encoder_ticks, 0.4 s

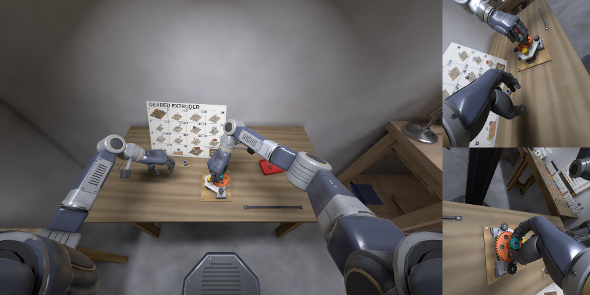R joints 4 62 -73 42 94 -91 -109, 471 4 97, 1 0 -100, -80 60 -1, 28, tips 15 26 125, 24 67 126, 6 69 125, -10 40 66, -22 39 59. L joints 65 47 -71 81 77 -80 -65, 477 260 127, 0 0 -100, -35 94 0, 39, tips 15 -20 124, 24 -74 125, 6 -73 125, -10 -40 66, -22 -39 60. Torso joints 717. Base. Head 0 50. Camera 112 2 733, 64 0 -77, 0 -100 0
2091,2751,1215,2531,3116,1014,810,28,15,26,125,24,67,126,6,69,125,-10,40,66,-22,39,59,2786,2579,1235,2966,2925,1138,1308,39,15,-20,124,24,-74,125,6,-73,125,-10,-40,66,-22,-39,60,717,0,0,2048,2048,2617

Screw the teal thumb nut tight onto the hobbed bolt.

2139,2724,1225,2599,3102,1060,911,10,15,28,124,24,63,125,6,64,125,-10,40,66,-21,39,59,2787,2579,1235,2967,2925,1138,1309,39,15,-20,124,24,-74,126,6,-73,125,-10,-40,66,-21,-39,59,717,0,0,2048,2048,2617
